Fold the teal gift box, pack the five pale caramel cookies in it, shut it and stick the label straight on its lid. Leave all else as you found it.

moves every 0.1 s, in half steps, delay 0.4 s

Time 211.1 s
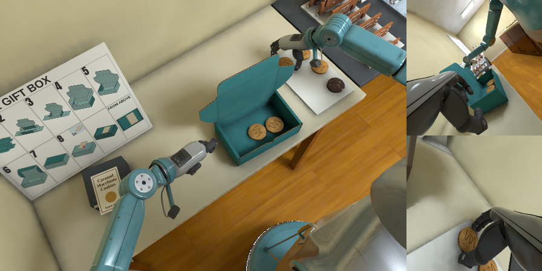C566 R556723413500600500419500558064t515507624i521585625m504586625e634678357 L491699320530591529435542437022t517479607i517427607m507456574e450652224

Rt500505500i500495500m500496500
Rt500505500i500495500m500496500
Rt500505500i500499500m500496500
Rt501500500m500496500
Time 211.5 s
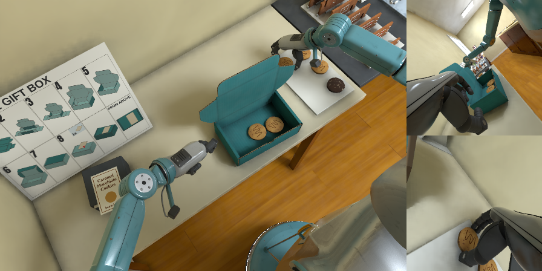C566 R556723413500600500419500558055t515510624i521580625m504579625e634678357 L491699320530591529435542437022t517479607i517427607m507456574e450652224

Rt501504500i500498500m500500501
Rt501509500i500494500m500499500
Rt501514499i500491499m500498499
Rt501515499m500497499
Rt501515498i500490498m500495499
Rt501515498
R500502500
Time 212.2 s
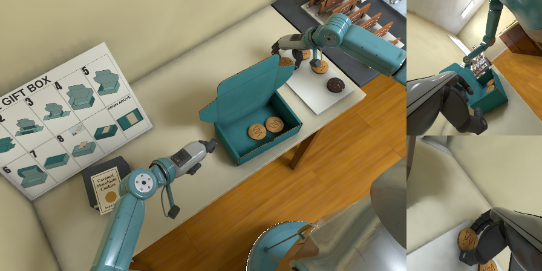C566 R556723413499600500419499558050t515512625i521577626m504575625e634678357 L491699320530591529435542437022t517479607i517427607m507456574e450652224

R500496500
R501484498
R500458500500506500500
R501436496500514500500
R510430472501520498500
R521438443500524500500
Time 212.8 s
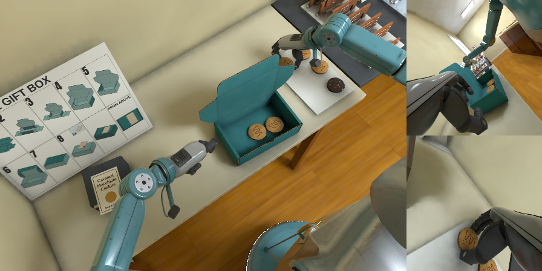C566 R556723413500600500419500558048t515512624i522576625m504575625e633678357 L491699320530591529435542437022t517479607i517427607m507456574e450652223

R529460418500526500500
R533482403498524499500
R537492396498522499500
R535492394498522499500
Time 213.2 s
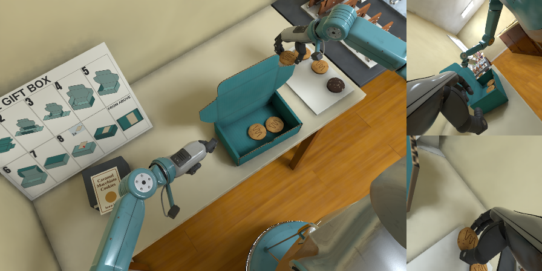C566 R557711411500600500424500565048t515513624i522576625m504575625e636676358 L490699320530591529435542437022t517479607i517427607m507456574e450652223

R528492394498522499500
R513494396498520499500
R477496406498514499500
R438498418498508499500
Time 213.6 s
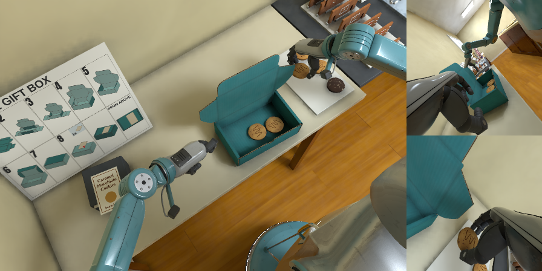C566 R564705391500600501438499578048t515513624i522576625m504575625e647679354 L490699320530591529435542437022t517479607i517427607m507456574e450652223

R413498433e389524502
R404500447e386514500
R401500450498500499500e387510492
R403500448e391506485
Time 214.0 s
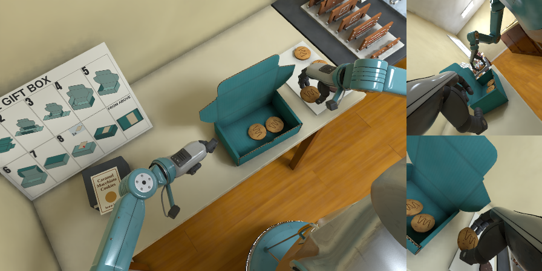C566 R565703369500600501449499586048t515513624i522576625m504575625e645684350 L491699320530591529435542437022t517479607i517427607m507456574e450652224

R403500448e397496480
R401502450e407476491
R408514455e419464501
R418530464e437476492
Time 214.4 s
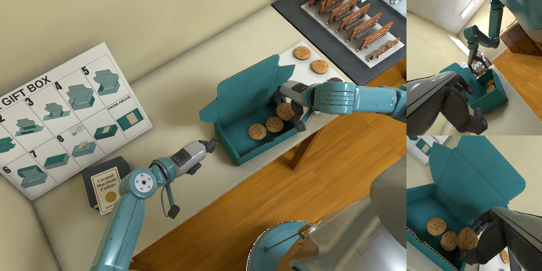C566 R545703356500600500451500587048t515513624i522576625m504575625e621688349 L491699320530591529435542437022t517479607i517427607m507456574e450652224

R444556483e471502481
R471574497e502520481
R492570504e516522487
R499554504
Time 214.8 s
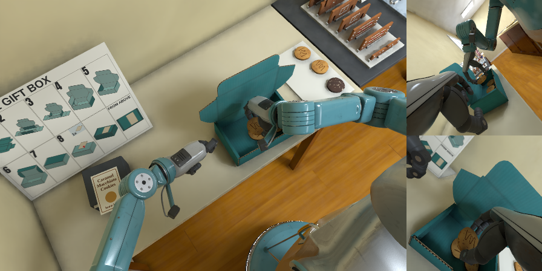C566 R524705346501600500451500587048t515513624i522576625m504575625e600684347 L491699320530591529435542437022t517479607i517427607m507456574e450652224

R500540503
R502532501
R502518501
hold
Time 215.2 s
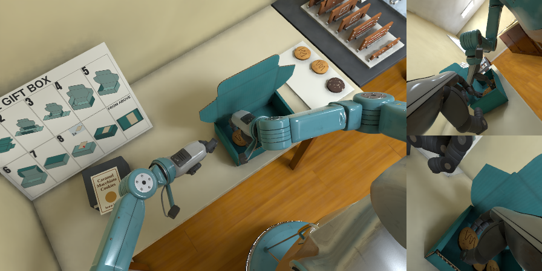C566 R516718344501600500451501587048t515513624i522576625m504575625e596686343 L491699320530591529435542437022t517479607i517427607m507456574e450652223

hold
Rt500508500i499495500m500498500
Rt500499500i500499500m500499500
Ri500501500m500501500
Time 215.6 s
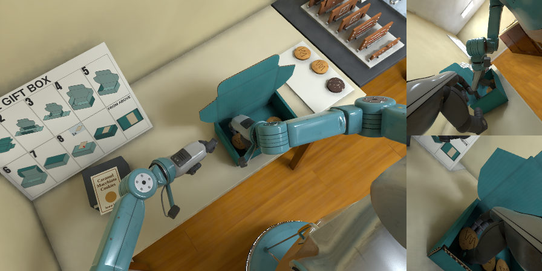C566 R516724344500600500451500587048t515512624i522576625m504575625e598688342 L491699320530591529435542437022t517479607i517427607m507456574e450652223

Rt500499500i500502500m500502500
Rt500499500i500503500m500503500
Rt500498500i500504500m500504500
Rt500494500i500510500m500512500
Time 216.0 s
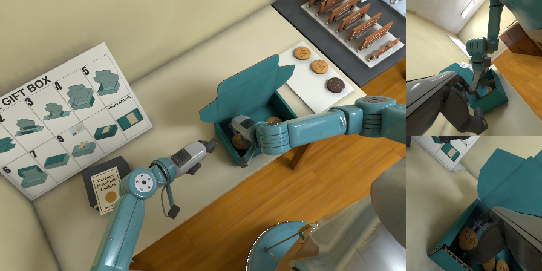C566 R516724344500600500451500587050t515511625i521577625m504575625e598688342 L491699320530591529435542437022t517479607i517427607m507456574e450652224

Rt500496500i500511500m500513500
Rt500499500i500510500m500512500
Ri499506500
R500486500i499501500
R501454498i500497500
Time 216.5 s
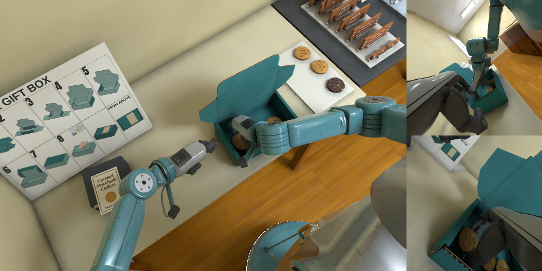C566 R516724344500600500451500587062t515506624i522583625m504583625e598688342 L491699320530591529435542437022t517479607i517427607m507456574e450652224

R507424498i500496500m500499500
R517406498m500496500e488472524
R539420509m500495500e511466540
R570452529e553458562
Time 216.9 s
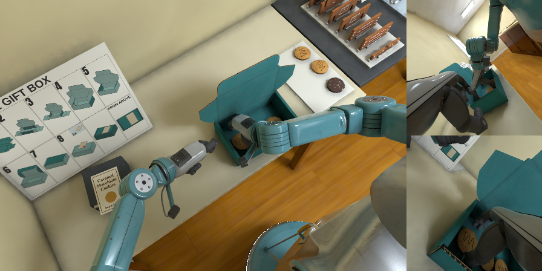C566 R516722344500600500451500587070t515506624i521590625m504592625e598688342 L491699320530591529435542437022t517479607i517427607m507456574e450652224

R591480544e587464564
R600494549e604480547
R599500550e611490529
R599502550e614490519
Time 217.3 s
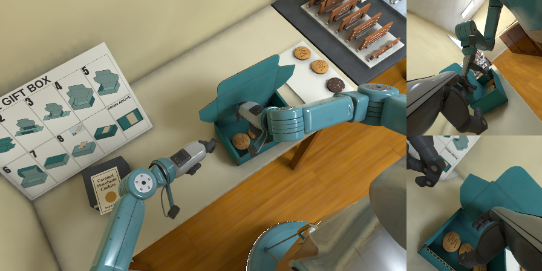C566 R522705345500600500451500587066t515506624i521587625m504588625e598682348 L490699320530591529435542437022t517479607i517427607m507456574e450653223

R599500550e616484513
R599500550e618476504
R591500557500498500500e619466497
R582502567500490500500e612464486
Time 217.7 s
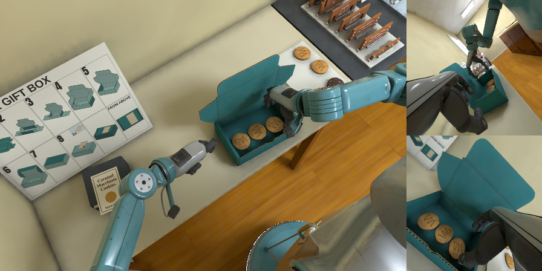C566 R544703355500600500451500587066t515506624i521587625m504587625e619677358 L490699320530591529435542437022t517479607i517427607m507456574e450652223

R560502581498482499500e592464485
R533502595498472499500
R513502604500466500500
R503500606502464501500
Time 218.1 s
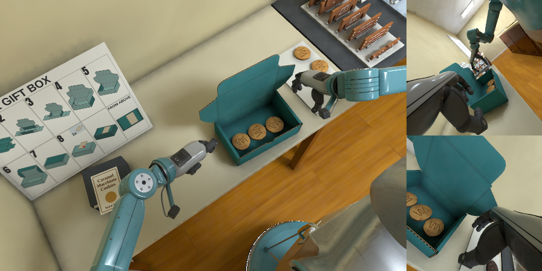C566 R562703365500600500450500587066t515506624i521587625m504587625e645672359 L491699320530591529435542437022t517479607i517427607m507456574e450652223

R499500605502462501500
R499500605502462501500
R500502604502462501500
R499502602502462501500
